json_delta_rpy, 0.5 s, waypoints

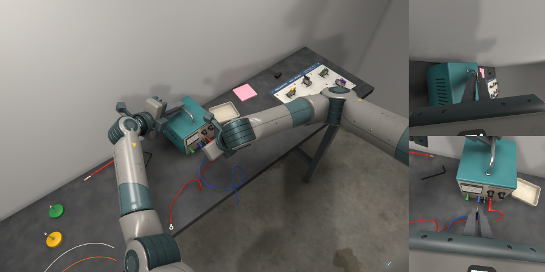R 669 -89 45, 50 -2 -87, -4 -100 0, 8. L 828 -104 140, 22 -87 -44, -1 -46 89, 8. Camera 258 255 847, 47 -38 -80, -68 -73 -5

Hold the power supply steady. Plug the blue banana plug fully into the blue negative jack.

{"right": {"position": {"x": 3.6, "y": -0.5, "z": -1.7}, "rotation": {"roll": -0.2, "pitch": -0.4, "yaw": -0.1}, "grip": 0.00}, "left": {"position": {"x": 0.1, "y": -0.7, "z": -8.3}, "rotation": {"roll": 0.8, "pitch": -0.2, "yaw": -0.3}, "grip": 0.00}}
